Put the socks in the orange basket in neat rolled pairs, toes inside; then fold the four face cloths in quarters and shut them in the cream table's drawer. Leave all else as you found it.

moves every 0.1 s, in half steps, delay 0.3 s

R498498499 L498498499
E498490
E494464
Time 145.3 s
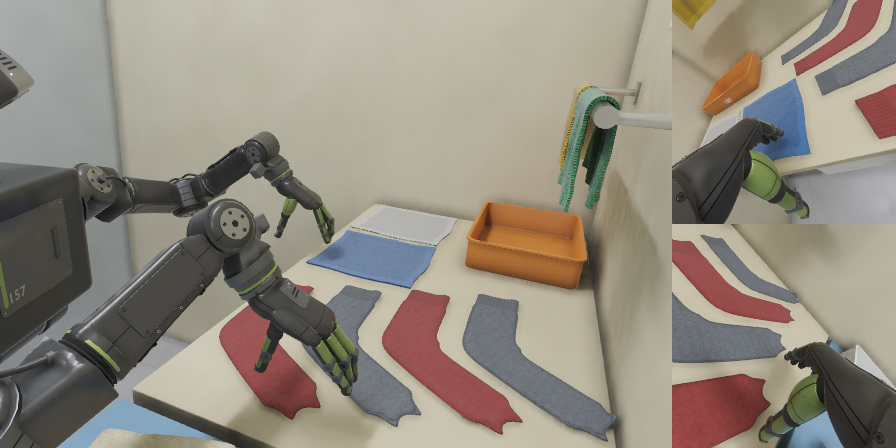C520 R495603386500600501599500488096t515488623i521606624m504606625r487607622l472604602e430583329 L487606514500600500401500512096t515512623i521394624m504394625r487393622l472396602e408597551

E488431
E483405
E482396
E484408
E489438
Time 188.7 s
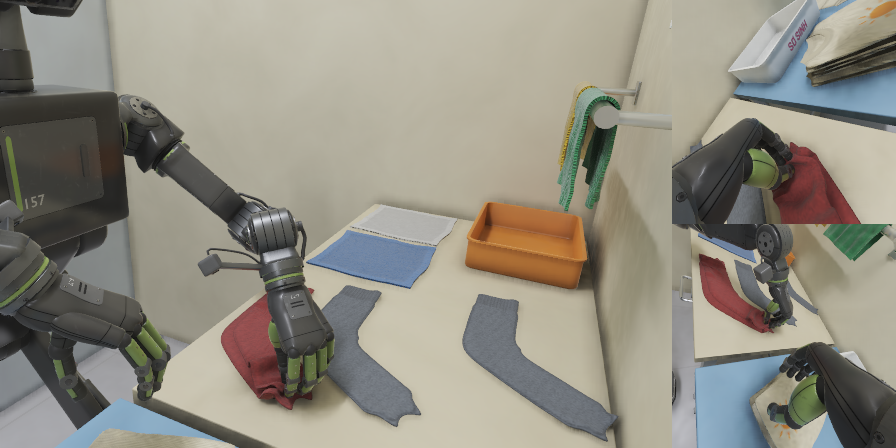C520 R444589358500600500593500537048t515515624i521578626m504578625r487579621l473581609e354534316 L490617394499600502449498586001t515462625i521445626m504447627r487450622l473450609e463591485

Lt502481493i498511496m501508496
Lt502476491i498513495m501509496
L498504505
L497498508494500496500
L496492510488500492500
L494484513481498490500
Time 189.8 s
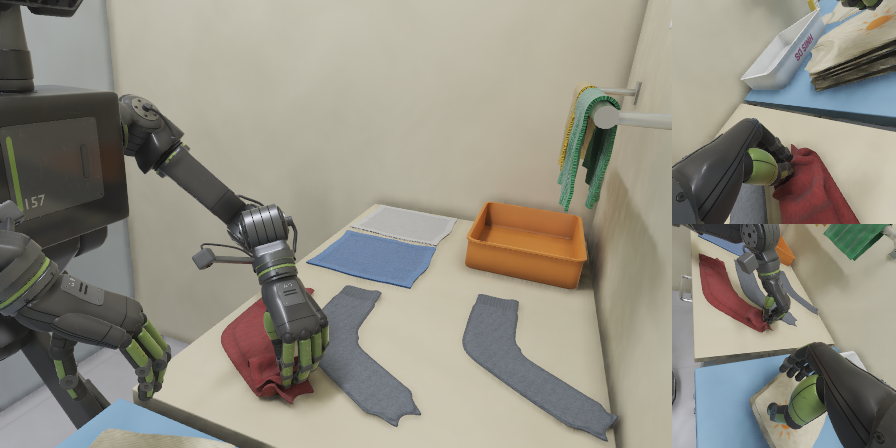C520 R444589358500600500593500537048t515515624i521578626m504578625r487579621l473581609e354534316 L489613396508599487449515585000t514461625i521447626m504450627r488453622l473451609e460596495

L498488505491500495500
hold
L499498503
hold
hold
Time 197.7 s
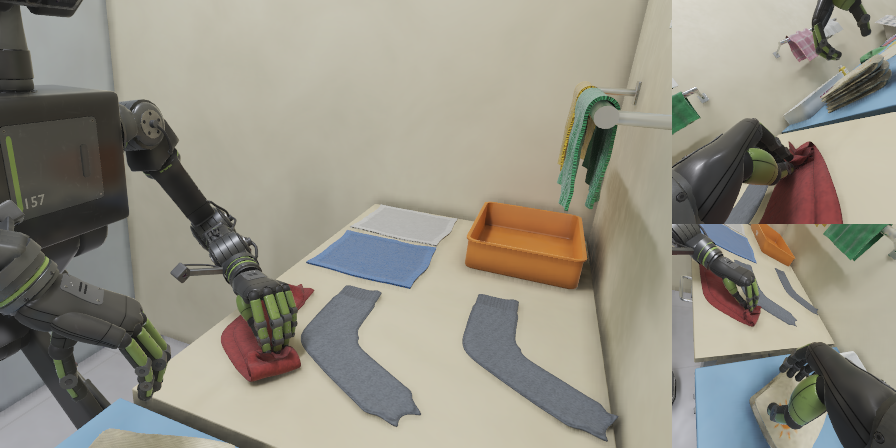C520 R444589358500600500593500537048t515515624i521578626m504578625r487579621l473581609e354534316 L479614412535575443462567564000t514461625i521447626m504449627r488453622l473451609e431609526

L496480506509500505500t501501498i500494500m500489499r499483501l497487502
L496478506511500506500t501520500i500479500m500478500r499473501l498475502
L496482506512500508500t501526499i499476499m501476500r499475500l500475500
L496484506512500508500t500522500i500480499m501486499r501488499
L498484505511500506500i500491499m500491499r501492499l502491498
L499484503513500506500t500503500
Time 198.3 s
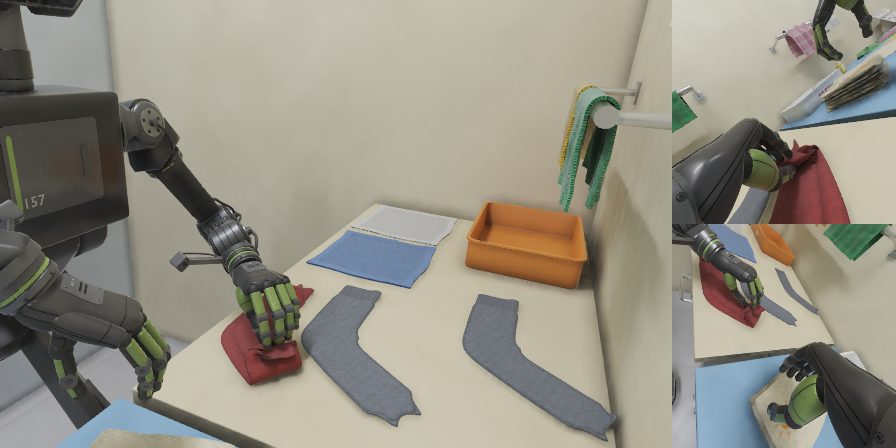C520 R444589358500600500593500537048t515515624i521578626m504578625r487579621l473581609e354534316 L479610413531580449458560569031t515476625i521430626m504429627r486428623l470428611e437606526

L498484501514500507500l501497499
L499484498512500508500
L499486498511500506500
L499486498511502506500
L501484497512502508500
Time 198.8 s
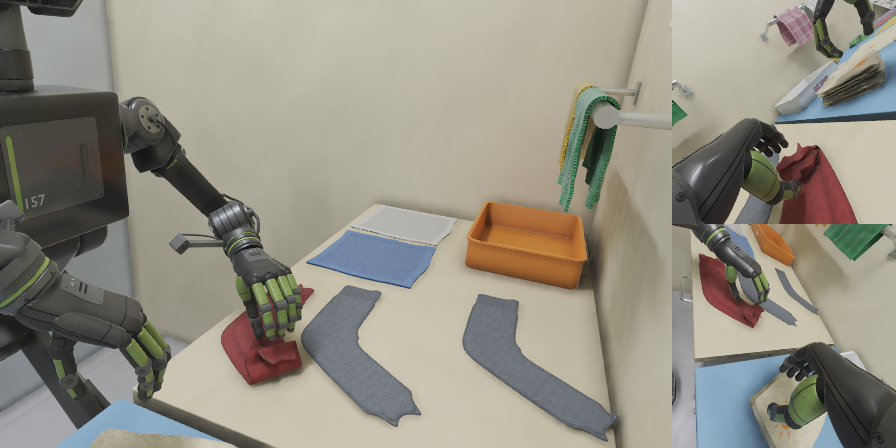C520 R444589358500600500593500537048t515515624i521578626m504578625r487579621l473581609e354534316 L478607413525587459455548575050t515486624i521421625m504420626r487420622l472418609e444603522

L503484497512500508500
L503484497511500506500
L502486495511500506500
L504484494512500508500
L503484492512500508500
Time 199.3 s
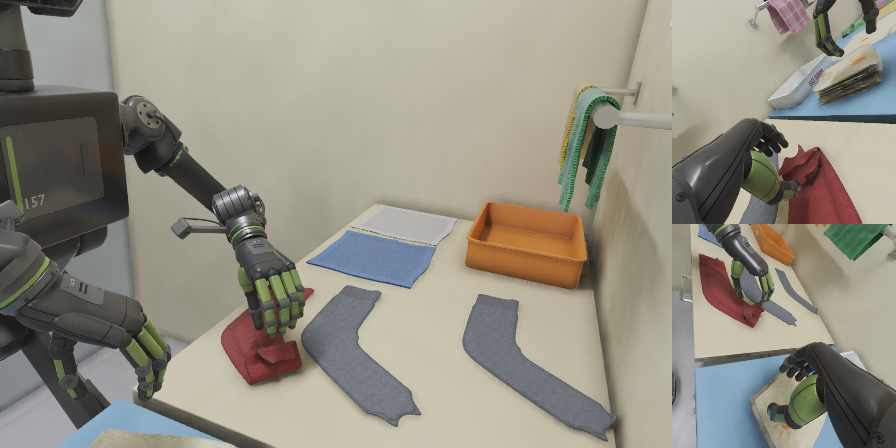C520 R444589358500600500593500537048t515515624i521578626m504578625r487579621l473581609e354534316 L479604413519593468452537580050t515486624i521421625m504420626r487420622l472418609e452599517

L505486491511500506500
L502490495508500503500
hold
hold
hold
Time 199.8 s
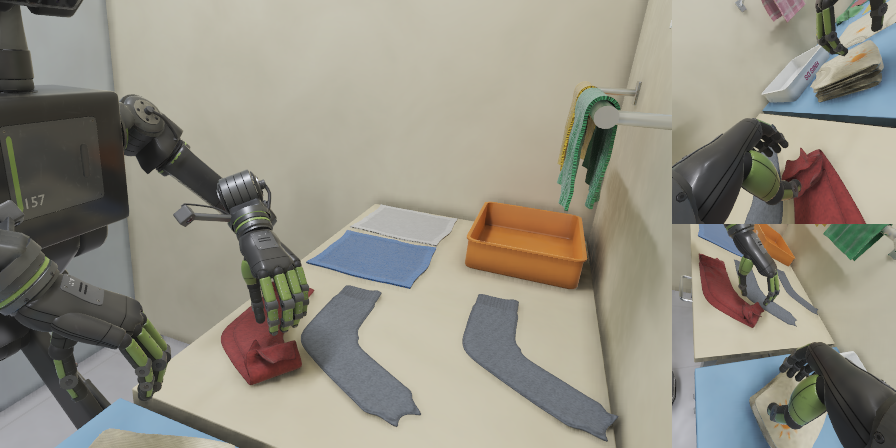C520 R444589358500600500593500537048t515515624i521578626m504578625r487579621l473581609e354534316 L480601410514597478450526583050t515486624i521421625m504420626r487420622l472418609e458596509

Lt504498500i500496500
Lt530482498i501481498m500489501r500496500l500499500
Lt550460486i503459490m500465500r499479500l497491498
Lt546441468i504452480m500444489r497458493l493480493
Lt517435457i504463479m501444477r496446478l491473487
Lt488448463m501465478r497466482l492473482
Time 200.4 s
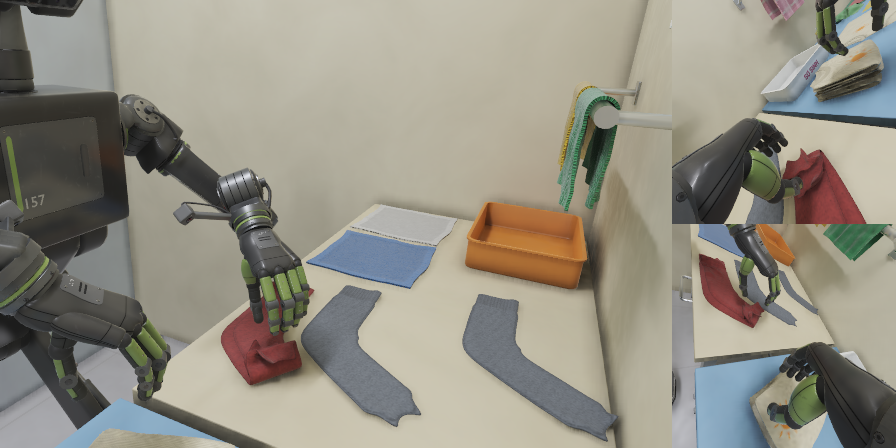C520 R444589358500600500593500537048t515515624i521578626m504578625r487579621l473581609e354534316 L480601411514597478450526583051t536476625i522407625m504413627r487417622l472417609e458595509

Lt486473480i501491492r499485489l495481485
Lt493490492i501494493m500495494r499492492l497490490
Lt495496498l499495495
L498504501497500499500t496498500
L497514499497500497500l500499499
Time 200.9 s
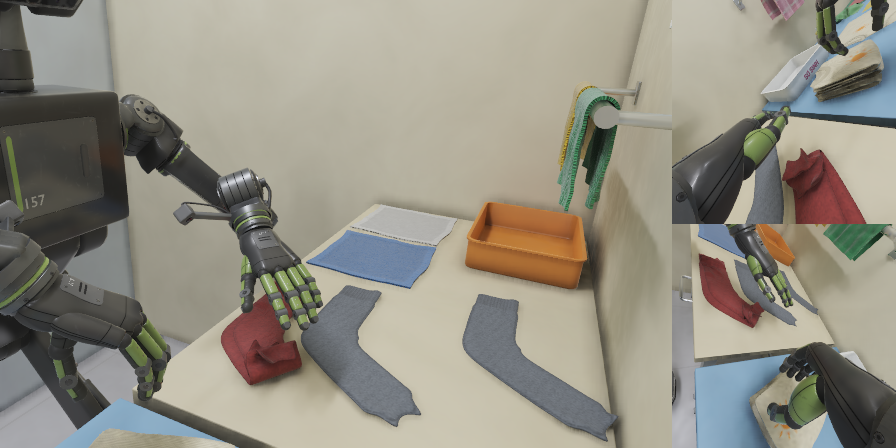C520 R444589358500600500593500537048t515515624i521578626m504578625r487579621l473581609e354534316 L480601411514597478450526583030t560399575i526360601m504348604r483361603l461380588e458595509

L496526495494500496500
L496536491492500497500
L496540489491500495500
L494540490491500495500
L494538490491500495500
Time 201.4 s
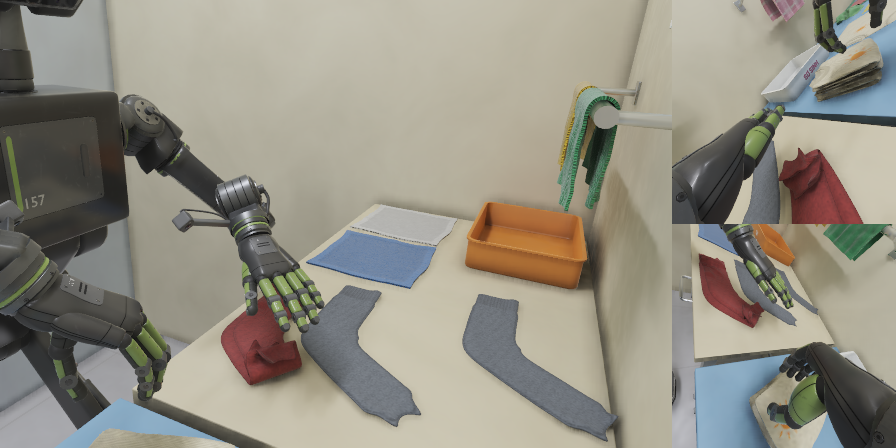C520 R444589358500600500593500537048t515515624i521578626m504578625r487579621l473581609e354534316 L480605409516596475451529582029t556396574i527357597m504347602r482356598l460377585e454599511

L496530491491500495500
L498520494
L498508501497500499500
hold
hold
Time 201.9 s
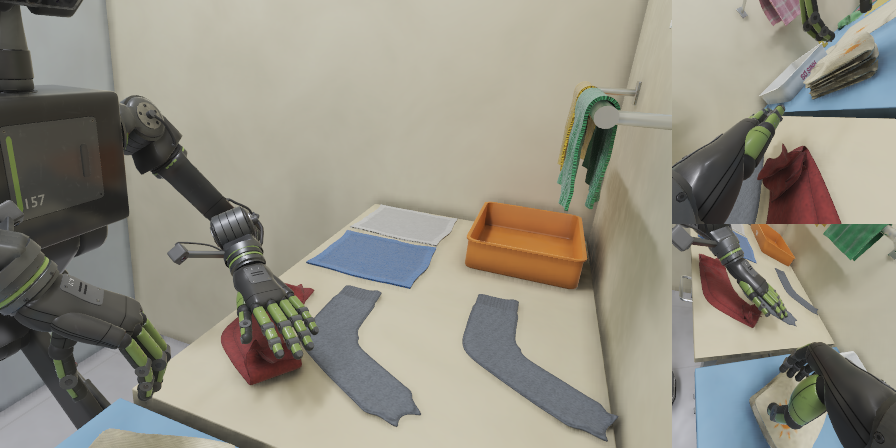C520 R444589358500600500593500537048t515515624i521578626m504578625r487579621l473581609e354534316 L479614406519593469452537580029t556396574i527357597m504347602r482356598l460377585e449604512

hold
L501506502
L503514501497500499500
L504526499
L506534498497500497500
L506536498495500498500
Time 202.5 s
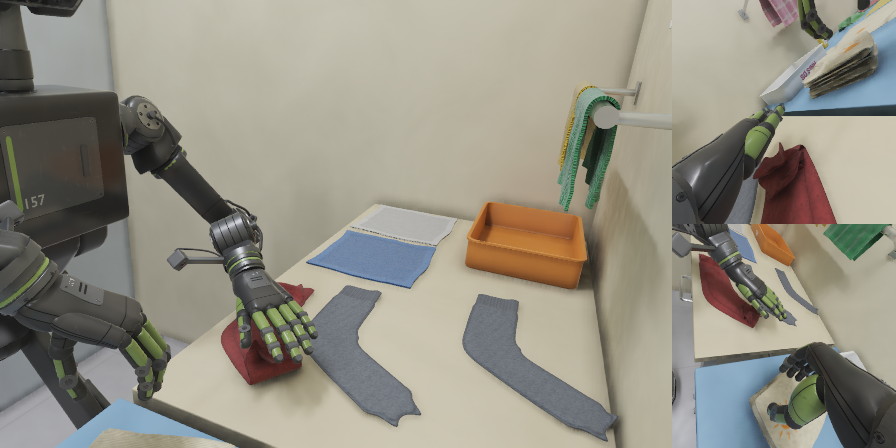C520 R444589358500600500593500537048t515515624i521578626m504578625r487579621l473581609e354534316 L479616406520593468453538580029t556396574i527357597m504347602r482356598l460377585e447604513

L506536500495498498500e486508508
L506534500495500498500
L506534500497500497500
L504528500497500497500
L502520499
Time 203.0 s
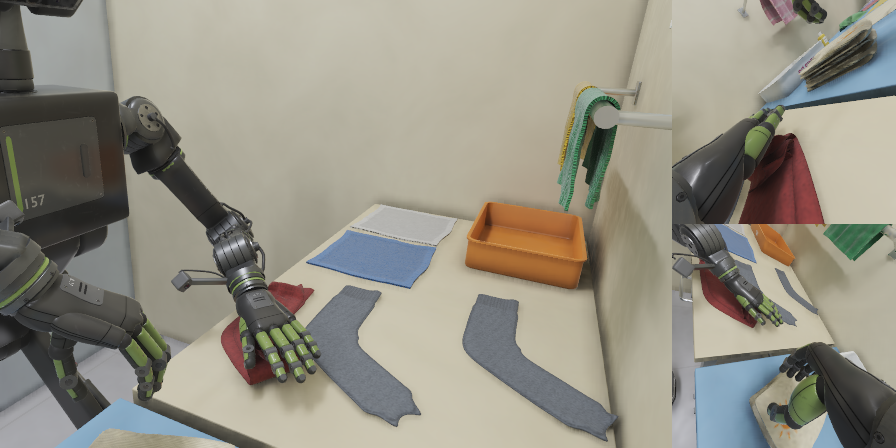C520 R444589358500600500593500537048t515515624i521578626m504578625r487579621l473581609e354534316 L480625405521591465453541578029t556396574i527357597m504347602r482356598l460377585e444607514

hold
L501500502
hold
hold
hold
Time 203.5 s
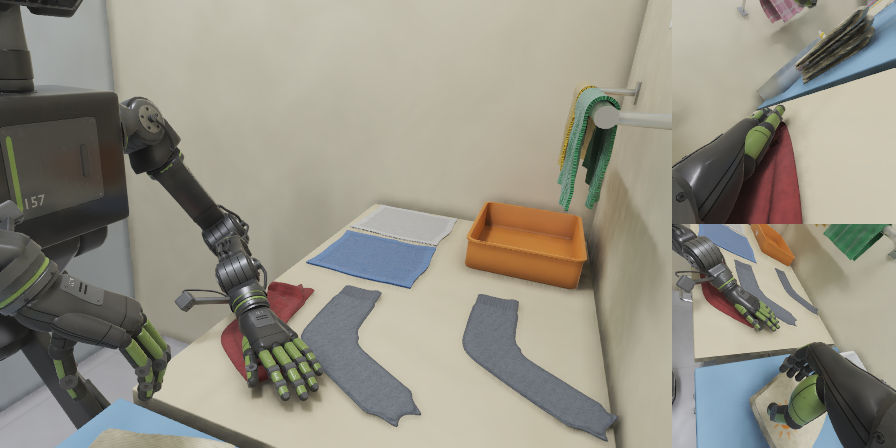C520 R444589358500600500593500537048t515515624i521578626m504578625r487579621l473581609e354534316 L481632404523590463454544577029t556396574i527357597m504347602r482356598l460377585e441608514

L498498505
L495498509
L491496515
L489494520
L487494522
L486496525
L486494523
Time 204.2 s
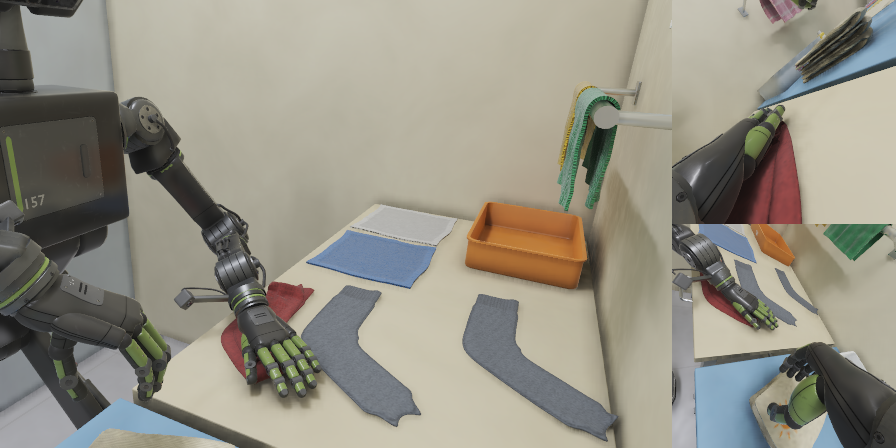C520 R444589358500600500593500537048t515515624i521578626m504578625r487579621l473581609e354534316 L480631407523590463454544577029t556396574i527357597m504347602r482356598l460377585e440608517

L486494523
L486496523
L486496523
L487496522
L489494520
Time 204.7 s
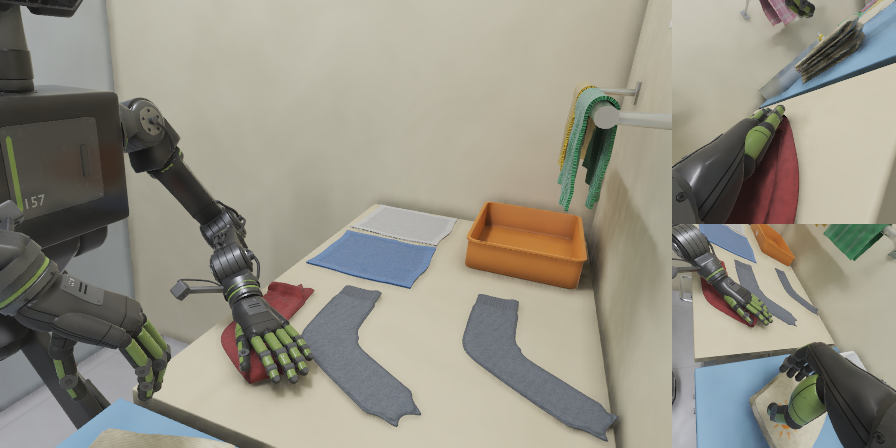C520 R444589358500600500593500537048t515515624i521578626m504578625r487579621l473581609e354534316 L477630413523590463454544577029t556396574i527357597m504347602r482356598l460377585e437607523

L490496517
L494496511
hold
L499498503
hold
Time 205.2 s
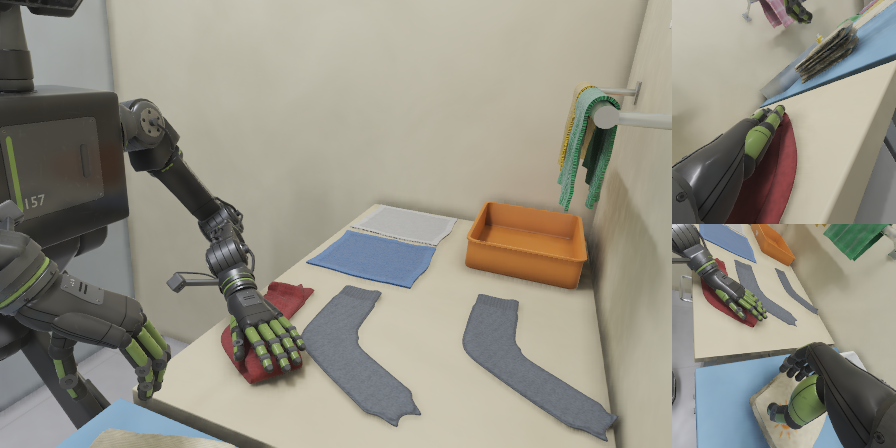C520 R444589358500600500593500537048t515515624i521578626m504578625r487579621l473581609e354534316 L474630417523590463454544577029t556396574i527357597m504347602r482356598l460377585e435606528

hold
L498488501
L498476501
L499460503
L499448503
L502442499506500504500
L504444494512500508500
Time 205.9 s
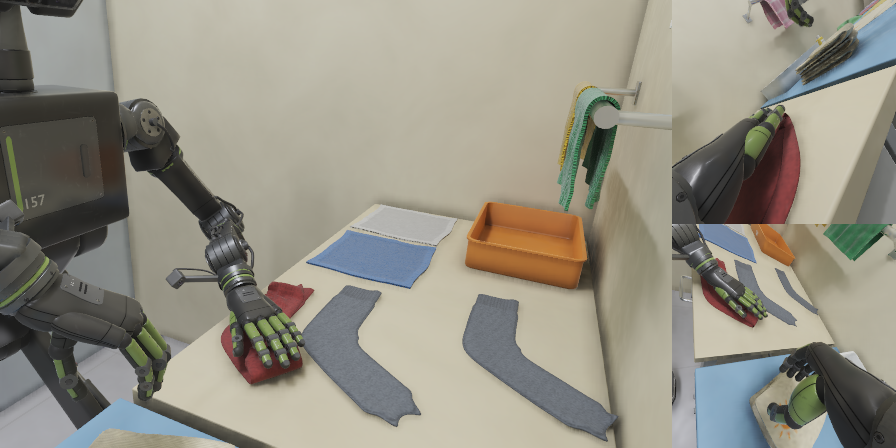C520 R444589358500600500593500537048t515515624i521578626m504578625r487579621l473581609e354534316 L474627417523590463454544577029t556396574i527357597m504347602r482356598l460377585e436606528

L510446487517500510500
L516448481520500511500
L522450474520500511500
L524454473520500511500
L519464477516500509500
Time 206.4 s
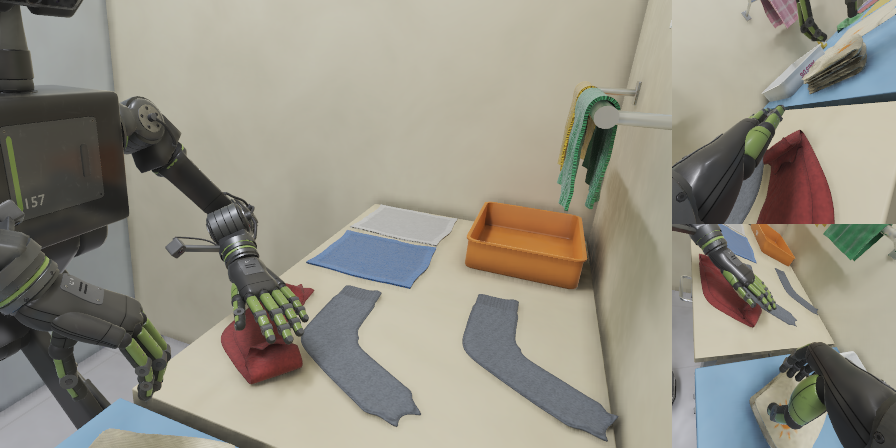C520 R444589358500600500593500537048t515515624i521578626m504578625r487579621l473581609e354534316 L476612415517594472451533581029t556396574i527357597m504347602r482356598l460377585e450600518

L513474484511500506500
L506486493
hold
hold
Li500500501
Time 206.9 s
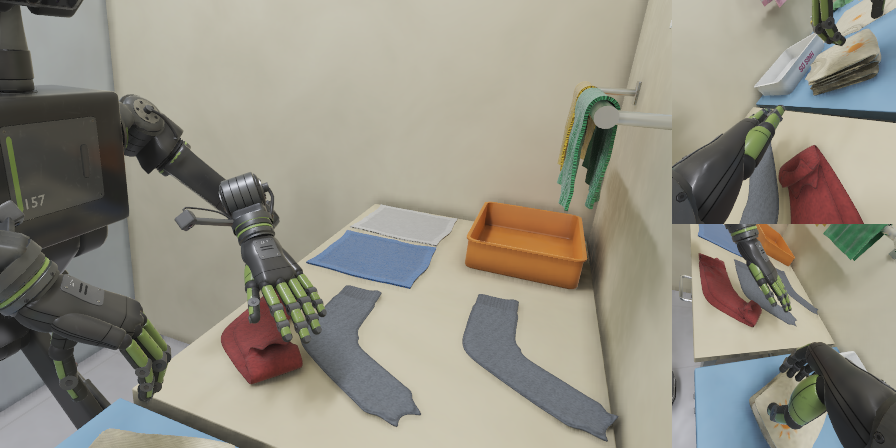C520 R444589358500600500593500537048t515515624i521578626m504578625r487579621l473581609e354534316 L481603409509599486449517584029t556396574i527357596m504347602r482356598l460377585e460594505

Lt510508504i499505506m500502503
Lt522533520i497513513m500513511r501505506l501501502
Lt513562538i495527522m500524518r503513512l503503504
Lt479583543i496526518m500537518r504527519l506509510
Lt441583529m500532512r504524515l509515514
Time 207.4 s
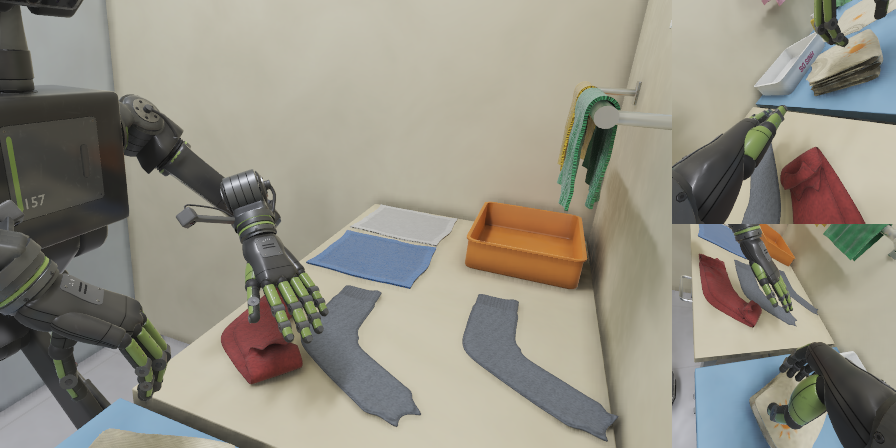C520 R444589358500600500593500537048t515515624i521578626m504578625r487579621l473581609e354534316 L481603409509598485449517584035t567407582i525362603m504351607r482357599l460377585e460594505

Lt447553511i499513506m500520505r502517508l507511510
Lt469527498r501513505l504506505
Lt489510497l502505503
hold
Lr500501500
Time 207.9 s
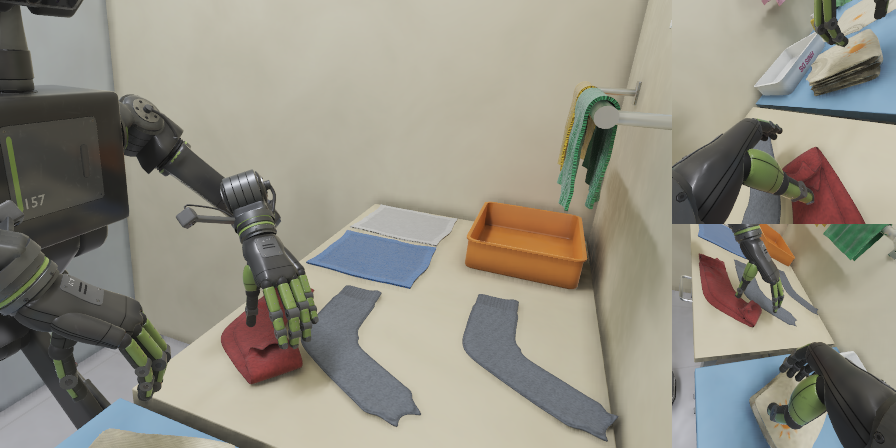C520 R444589358500600500593500537048t515515624i521578626m504578625r487579621l473581609e354534316 L481603410509598485449517584096t522506625i521391623m504392625r487387619l470392599e460594505

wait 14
Lt500488502i500510502m499508500r500508500l500505503
L500500500501500502500t500483501i500516501m500513500r500513500l501508505
L502500499503500503500i500514501m500511500r500512500
L501500497505500502500t499490500i500510500m500512500r500513500l500505502
L503500497505500502500t499487500i500511500m500512500r500513500l500508503
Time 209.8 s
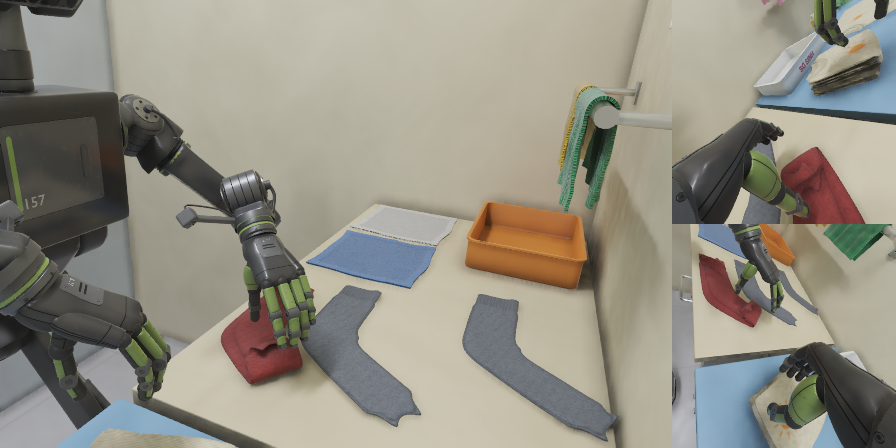C520 R444589358500600500593500537048t515515624i521578626m504578625r487579621l473581609e354534316 L481603409509599485449517584090t516505625i521401626m504398625r487398621l472399604e460594505

L502502495508500503500t500486500i500510500m500512500r500512500l500509503
L502502495509500505500t500489500i500511500m500512500r500512500l500518502
L502502495509500505500t500491500i500512500m500512500r500512500l500514501
L502502495509500505500t500493500i500506500m500511500r500505500l500510499
L502502495509500505500t500498500i500505500m500506500r500505500l500503499
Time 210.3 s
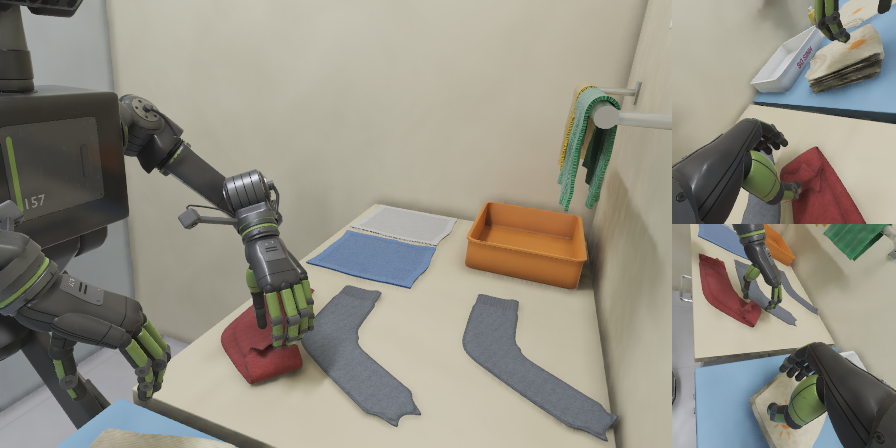C520 R444589358500600500593500537048t515515624i521578626m504578625r487579621l473581609e354534316 L481604408506599491448511585049t515484624i521421626m504418626r487419621l472412609e462592501

L504502494507500506500t500501500m500501500l500504500
L504502494506500504500t500496499i500505499m500501499
L503502497508500503500t500500499i500501500m500501500
L502500495509500505500t501495499i500502499m500502499
L504502494509500505500t500500501i500498500m500501500
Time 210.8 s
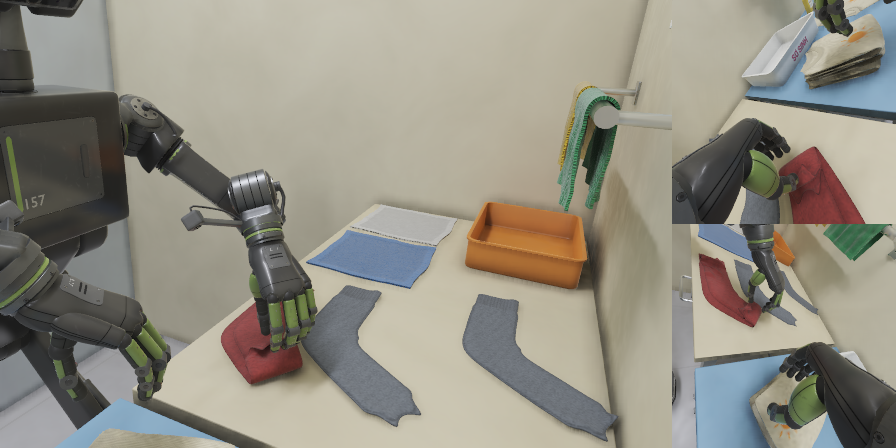C520 R444589358500600500593500537048t515515624i521578626m504578625r487579621l473581609e354534316 L482605406501600499448501585032t515478625i521431626m504430626r487430621l472427609e464590496

L504502494509500505500t500500501
L502502495508502503500
L502502495508502503500
L502502495509500505500
L502502495507498506500
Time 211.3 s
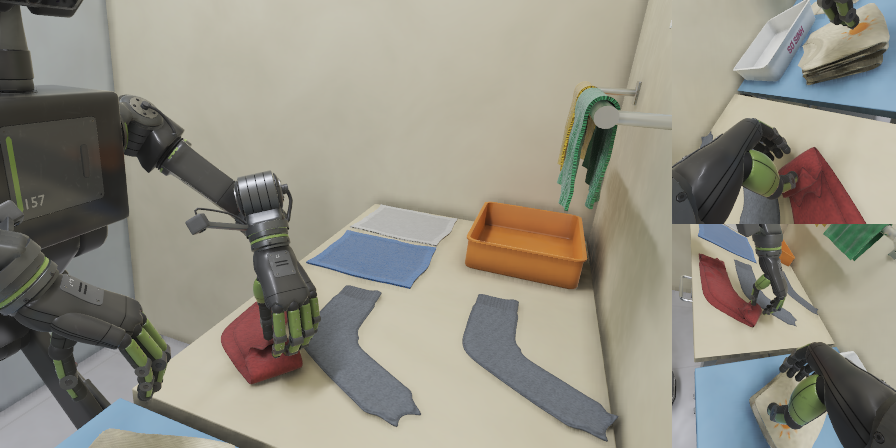C520 R444589358500600500593500537048t515515624i521578626m504578625r487579621l473581609e354534316 L483606405497600506448493585028t515475624i521432625m504431625r487430621l472429609e465588491

L503502497506500504500
L504502499505500502500
L502500499503500501500
L500498500501500502500
hold
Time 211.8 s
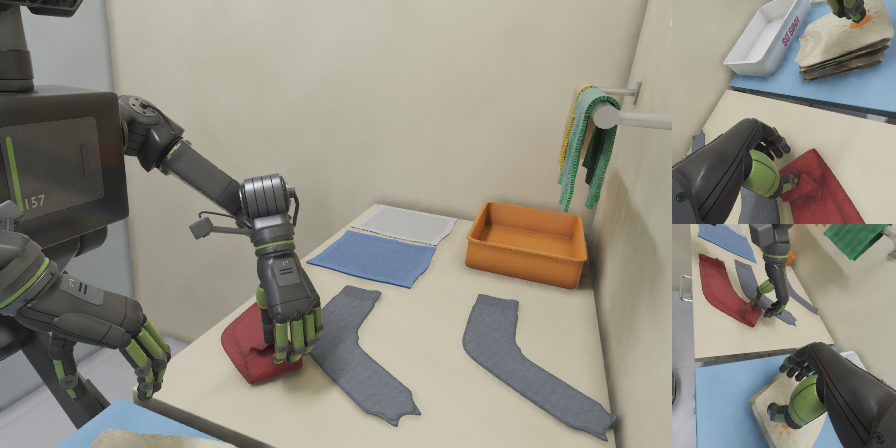C520 R444589358500600500593500537048t515515624i521578626m504578625r487579621l473581609e354534316 L484608403492599514449484585029t515475625i521431625m504431625r487430621l472429609e467586486

hold
hold
L499504503
L499512503
L499520503
L499522503
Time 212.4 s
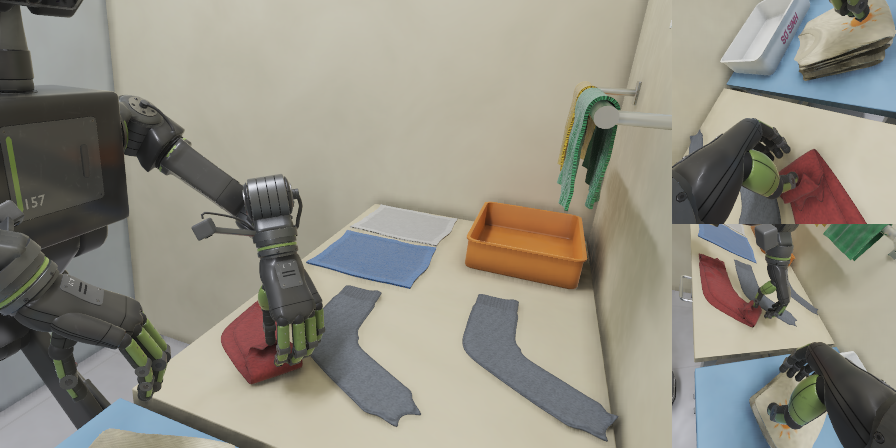C520 R444589358500600500593500537048t515515624i521578626m504578625r487579621l473581609e354534316 L484608403491599515449483584029t515475625i521431625m504431625r487430621l472429609e467586486

L499524503
L499522503
L499518503
L501514502
hold
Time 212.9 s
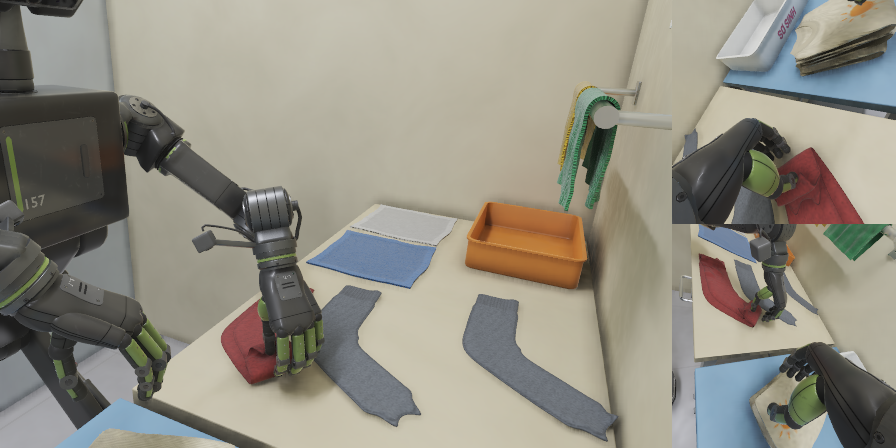C520 R444589358500600500593500537048t515515624i521578626m504578625r487579621l473581609e354534316 L484614403491598515449483584029t515475625i521431625m504431625r487430621l472429609e465589487

L498502501
hold
hold
hold
hold
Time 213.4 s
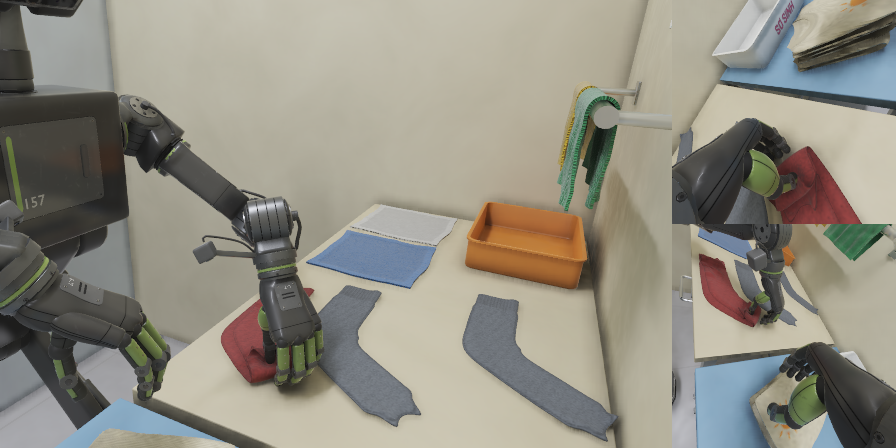C520 R444589358500600500593500537048t515515624i521578626m504578625r487579621l473581609e354534316 L484616403491598515449483584030t515476624i521431625m504431625r487430621l472429609e464589487

Lt501499499
hold
L499498503499500498500t500494500i500505500m500505500r500505500l500505500
L496498506494500496500t500496500
L495496509490500496500t500496500i500505500m500505500r500505500l500505500
L496496510489500494500t501499500i500501500m499500500r500506500l500506500
L497496510489500494500t501493499i500503499m500501500
L497498508489500494500t502487497i500506498m500503499r500504500l501504500
L497498508491500493500t502484495i499508497m500504498
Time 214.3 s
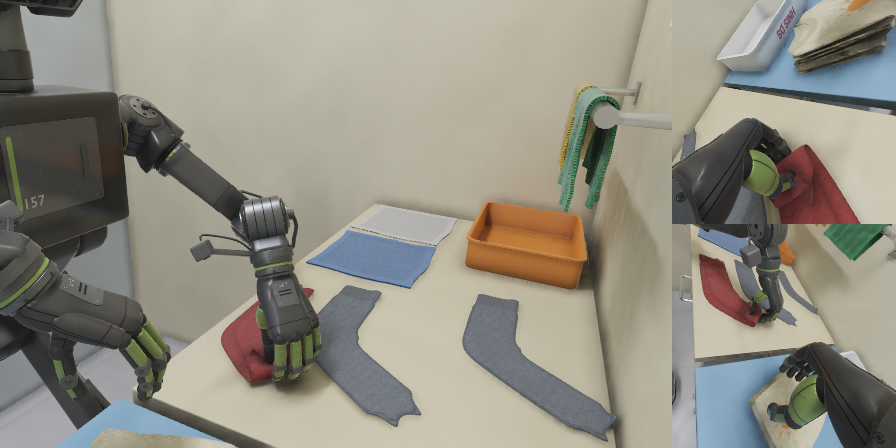C520 R444589358500600500593500537048t515515624i521578626m504578625r487579621l473581609e354534316 L484616404495599509449489585020t515472624i521437625m504437625r487437622l472435609e463591490

Lt501487496i499507498m500504499r500502500l500502500
L499498503497500499500r500502500
Lt501495499
Lt501498500i500503500r500502500l500502500
Lt500501500i500502500r500502500
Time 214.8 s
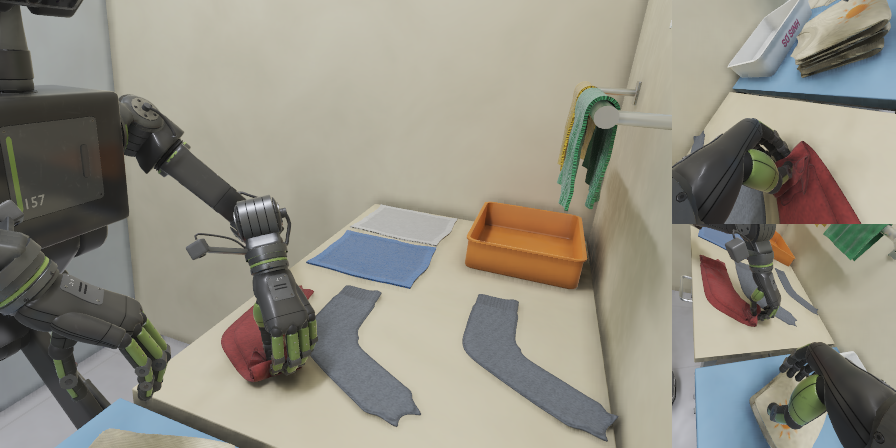C520 R444589358500600500593500537048t515515624i521578626m504578625r487579621l473581609e354534316 L483616404499600503449496586003t516459621i520442624m504440624r487441622l472440609e462593494

L498498505497500499500t501496499i500505499m500502500r500502500l500502500
L497498508489500494500t501491497i500507498m500503499r500502500
L495498509483500490500
L495496509483498490500t501491497i500507498m500503499r500502500l501501500e488512535
L497496510483498490500
L497496508480500489500t501491497l500501500
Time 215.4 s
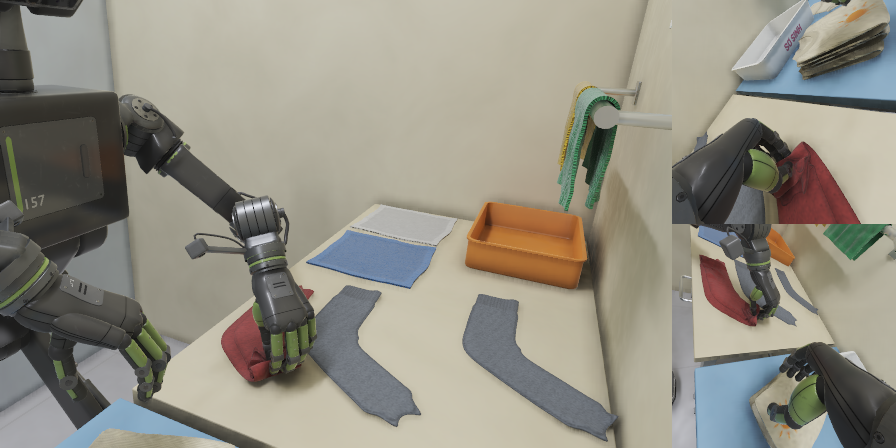C520 R444589358500600500593500537048t515515624i521578626m504578625r487579621l473581609e354534316 L483615405503600496449505586002t516459622i521443625m504442624r487445622l472443609e460595498

L495498509480500489500l500501500
L495498509481500490500i500508497m500503499r500501500l500501500
L497498508485500491500t501490496
L498498505
L499498503497500499500l500501500
